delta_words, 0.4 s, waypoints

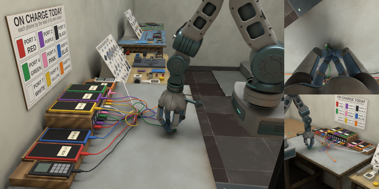R 109 501 780, -6 100 4, -97 -5 -22, 3, tips 0 -11 158, 11 0 159, 0 11 159, -10 0 160. Base. Camera 530, 0 42 91, 100 0 0

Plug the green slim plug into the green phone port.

R right 12 away 21 ccw 2 close 3t500504498i492500496m500491496r508500496
